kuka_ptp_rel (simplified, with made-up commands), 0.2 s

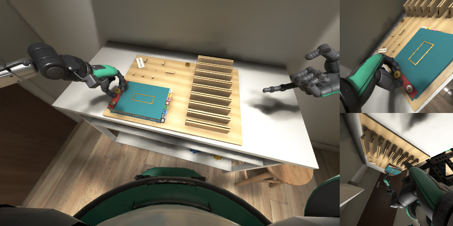R joints -10 55 36 110 -52 89 -56, 401 -306 239, 32 91 27, -7 31 -95, 56, tips 17 21 106, 26 143 97, 6 40 64, -10 38 59, -21 38 54. L joints 66 80 -69 128 66 -51 24, 445 221 68, -1 1 -100, -87 49 1, 29, tips 15 -25 124, 24 -69 126, 6 -68 126, -10 -41 64, -22 -39 57. Torso joints 233. Base. Head 1 52. Camera 131 2 447, 49 1 -87, 2 -100 0

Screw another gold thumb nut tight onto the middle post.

R: PTP_REL {A1 0.05, A2 0.05, A3 0.04, A4 -0.02, A5 0.06, A6 0.02, A7 0.04}
R: GRIP(55.5)
L: PTP_REL {A1 2.17, A2 -3.27, A3 -2.65, A4 4.01, A5 -14.71, A6 -12.67, A7 28.57}
L: GRIP(29.1)
